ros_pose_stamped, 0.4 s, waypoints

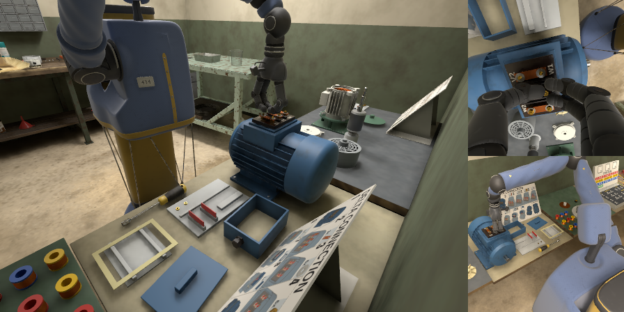R 654 168 265, 0 0 -100, -99 15 0, 0, tips 0 -13 159, 15 7 158, -15 12 161. Camera 1155 -418 534, -65 57 -51, 65 76 2
pose: {position: {x: 0.6542, y: 0.1683, z: 0.2654}, orientation: {x: 0.651, y: -0.759, z: -0.002, w: 0.000}}
gripper: {position: 0.0000}
thumb: {thumb_x: 0.0000, thumb_y: -0.0133, thumb_z: 0.1590}
index: {index_x: 0.0152, index_y: 0.0067, index_z: 0.1581}
middle: {middle_x: -0.0152, middle_y: 0.0116, middle_z: 0.1608}

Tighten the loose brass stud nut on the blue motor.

pose: {position: {x: 0.6482, y: 0.1722, z: 0.2633}, orientation: {x: 0.313, y: -0.950, z: 0.000, w: 0.002}}
thumb: {thumb_x: 0.0000, thumb_y: -0.0076, thumb_z: 0.1559}
index: {index_x: 0.0152, index_y: 0.0067, index_z: 0.1582}
middle: {middle_x: -0.0152, middle_y: 0.0061, middle_z: 0.1576}
